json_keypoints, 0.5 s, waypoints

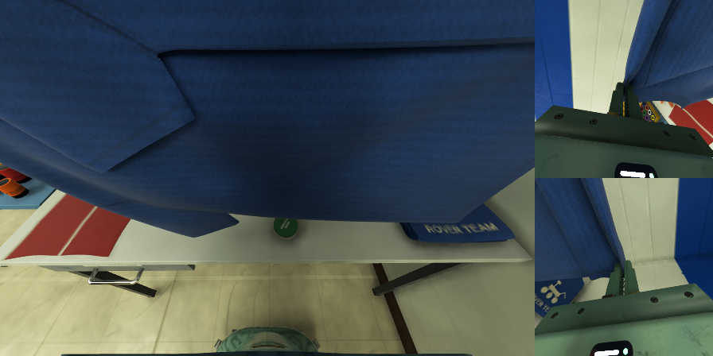R 317 -312 1356, 98 0 -22, 22 1 98, 4. L 317 313 1356, 97 0 -22, -22 -1 -97, 5. Base. Head 0 49. Camera 173 0 1301, 66 0 -75, 0 -100 0
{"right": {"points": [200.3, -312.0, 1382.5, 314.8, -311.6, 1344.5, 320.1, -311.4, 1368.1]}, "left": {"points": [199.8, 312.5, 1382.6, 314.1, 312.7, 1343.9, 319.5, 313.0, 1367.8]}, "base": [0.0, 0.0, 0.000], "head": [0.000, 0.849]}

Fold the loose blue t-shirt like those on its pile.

{"right": {"points": [199.7, -312.0, 1382.5, 314.5, -311.8, 1345.9, 319.3, -311.6, 1367.4]}, "left": {"points": [199.3, 312.5, 1382.9, 313.7, 312.9, 1344.7, 318.9, 313.2, 1367.6]}, "base": [-65.9, 0.0, -0.005], "head": [-0.002, 0.849]}
